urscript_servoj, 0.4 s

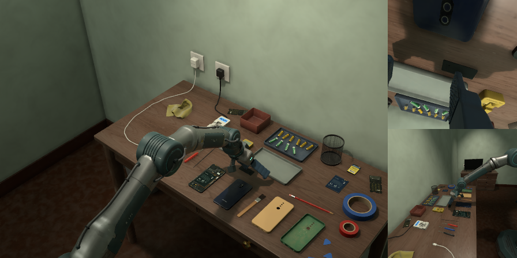R joints -6 59 64 -8 28 12, 852 73 32, 48 -2 -88, 0 100 -2, 84. Torso joints 86. Camera -221 -743 1295, 55 56 -62, 68 -73 -6
servoj([-0.1090, 1.0324, 1.1196, -0.1456, 0.4938, 0.2156])
rq_move(17)
set_torso([0.086])

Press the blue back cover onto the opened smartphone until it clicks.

servoj([-0.1069, 1.0653, 1.1042, -0.1656, 0.4569, 0.2323])
